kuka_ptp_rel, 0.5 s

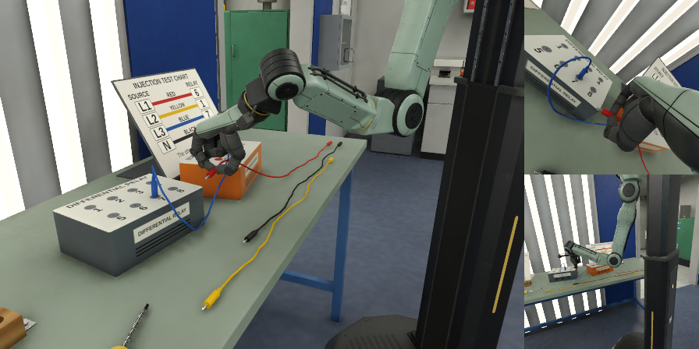R joints -28 10 103 -43 -95 52, 584 110 118, 4 -18 -98, 79 -59 14, 0, tips 23 46 127, 25 69 130, 8 54 75, -13 51 67. Torso joints 754. Base. Camera 584 905 400, -11 -93 -34, -99 12 0

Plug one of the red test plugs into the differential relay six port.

PTP_REL {A1 -4.92, A2 12.90, A3 -14.04, A4 -12.71, A5 6.41, A6 -26.71}
